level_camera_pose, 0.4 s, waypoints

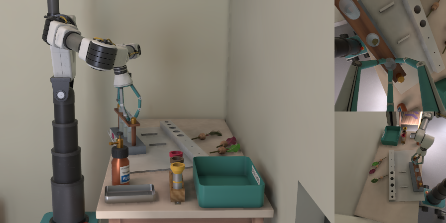R -164 542 2141, 18 98 4, 68 -10 -73, 31, tips 0 -21 199, 19 12 200, -19 12 200. Base. Camera 705, 0 24 97, 100 0 0
R459636785518598504568490427031t500500500i500500500m500500500 B500500500

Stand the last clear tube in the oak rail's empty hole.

R459634785518598504568490427040t500493500i505503499m495503499
